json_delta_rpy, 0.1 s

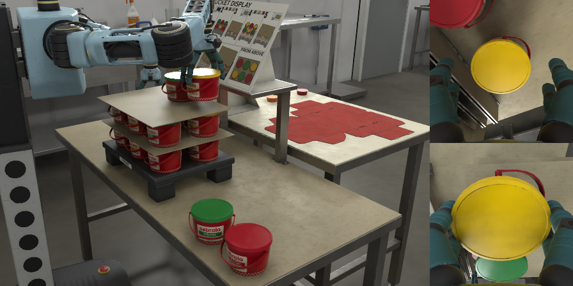R 463 -169 350, -1 0 -100, -98 -20 1, 106, tips 20 -61 132, 19 62 132, -19 62 132, -19 -62 132. L 458 389 137, 0 -1 -100, -95 32 0, 112, tips 19 65 131, 19 -65 131, -19 -66 131, -19 66 131. Base. Camera -66 -1444 675, 38 85 -37, 91 -41 -1

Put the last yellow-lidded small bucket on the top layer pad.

{"right": {"position": {"x": 0.0, "y": -0.2, "z": -6.8}, "grip": 0.82}, "left": {"position": {"x": 2.1, "y": 4.4, "z": -13.4}}}
